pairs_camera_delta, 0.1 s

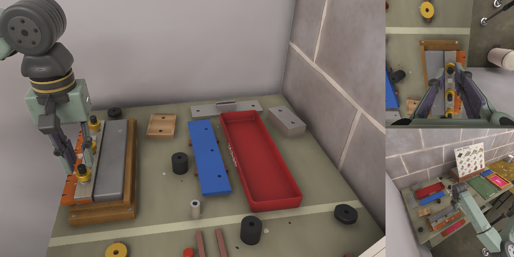R -210 54 576, 3 81 59, -99 10 -9, 21. Base. Camera 484, -3 -81 -59

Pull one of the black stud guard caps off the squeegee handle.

position x=+1 y=+10 z=+9 rotation rx=+0.1 ry=+0.1 rz=+0.7 | base forward=+0 left=+0 turn_left=+0.0
